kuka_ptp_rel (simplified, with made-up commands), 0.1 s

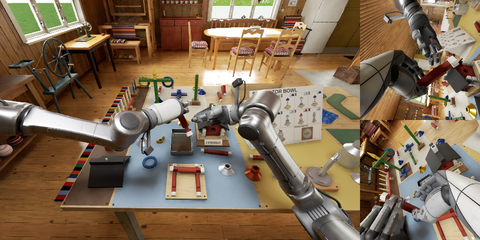R joints 35 28 -19 128 45 -88 118, 621 -63 278, 10 92 -38, 78 -31 -54, 30, tips 15 27 134, 25 73 135, 7 74 135, -11 44 72. L joints 82 57 -99 119 -28 -41 75, 647 8 291, 83 -16 -53, -13 88 -47, 18, tips 16 -34 134, 25 -68 135, 7 -68 135, -11 -46 60. Torso joints 713. Base. Head 0 38. Camera 142 0 645, 79 0 -62, 0 -100 0

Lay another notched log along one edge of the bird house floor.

R: PTP_REL {A1 0.13, A2 -0.75, A3 -0.92, A4 -0.40, A5 -1.08, A6 0.24, A7 0.22}
L: GRIP(3.0)
